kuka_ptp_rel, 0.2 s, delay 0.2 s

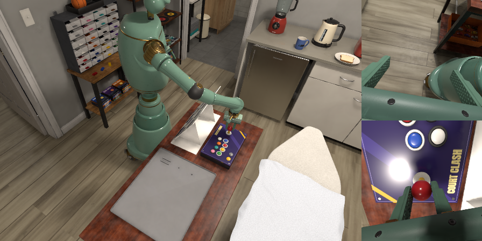R joints 64 47 -83 54 -121 78 -77, 512 -442 819, -1 -1 -100, -90 45 1, 34. L joints -67 47 25 128 88 -35 -43, 209 352 867, 49 -42 -77, -65 -76 0, 110. Torso joints 390. Base. Camera 6 -1426 1930, 12 70 -71, 99 -14 3

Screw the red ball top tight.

R: PTP_REL {A1 -1.04, A2 -0.20, A3 2.55, A4 -0.45, A5 -1.25, A6 1.26, A7 21.45}
R: GRIP(0.0)
